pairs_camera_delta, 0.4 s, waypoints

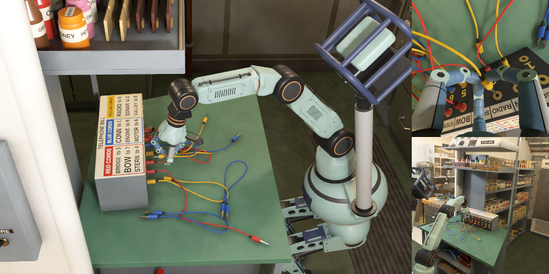R -130 67 1480, -25 76 60, -75 24 -61, 6, tips 0 -7 130, 13 10 133, -9 1 129. Base. Camera 1112, 2 -76 -65

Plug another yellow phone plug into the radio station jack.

position x=-16 y=+1 z=-1 grip=-6 thumb thumb_x=+0 thumb_y=+10 thumb_z=-7 index index_x=-19 index_y=-13 index_z=-15 middle middle_x=+14 middle_y=-4 middle_z=-9 | base forward=+0 left=+0 turn_left=+0.0
